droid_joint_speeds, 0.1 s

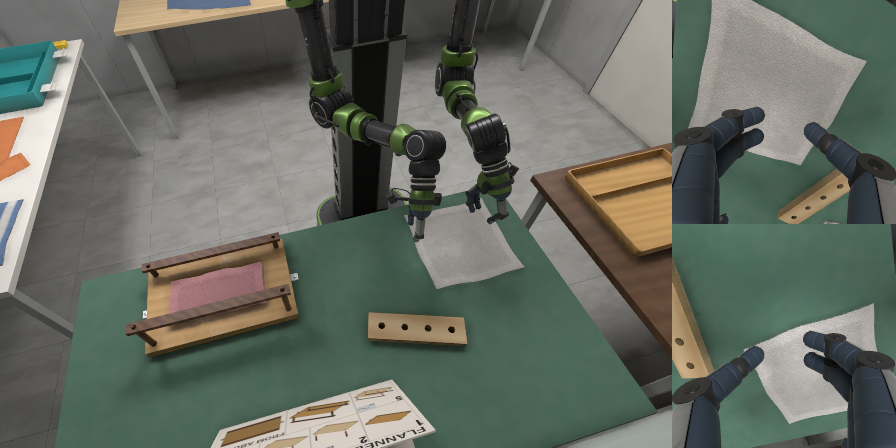R joints -27 6 101 151 76 44, 532 -57 950, 4 0 -100, -95 32 -4, 37, tips 0 -28 145, 12 27 146, -12 26 147. L joints -15 2 106 -22 -72 -147, 532 139 950, 4 0 -100, 95 30 4, 38, tips 0 28 145, 12 -27 147, -12 -27 146. Torso joints 732. Base. Camera 1054 -383 1773, -58 12 -80, 26 97 -4

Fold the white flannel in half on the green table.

[-0.03, 0.77, -1.29, 0.00, -0.24, 0.23, 0.70, 0.000, 0.000, 0.000, 0.000, 0.000, 0.000, 0.000, 0.000, 0.000, 0.41, 0.57, -0.94, 0.27, 0.29, -0.38, 0.70, 0.000, 0.000, 0.000, 0.000, 0.000, 0.000, 0.000, 0.000, 0.000, 0.000, 0.000, 0.000, 0.00]
